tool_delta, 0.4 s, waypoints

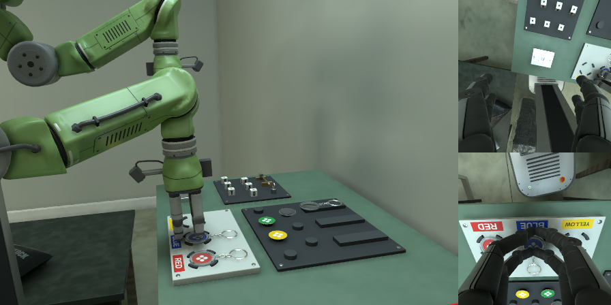R -86 302 599, 3 100 1, -20 -1 98, 0, tips 19 -5 146, 18 7 146, -18 3 143, -18 -9 143. L -149 127 868, 0 100 0, 37 0 -93, 126, tips 18 74 147, 18 -74 147, -18 -74 147, -18 74 147. Base. Camera 319, -1 25 97, 100 3 0

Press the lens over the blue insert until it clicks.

R503498512500504500500t500504499i500495498m500498501r500504501 L502500500500500500500 B500500500
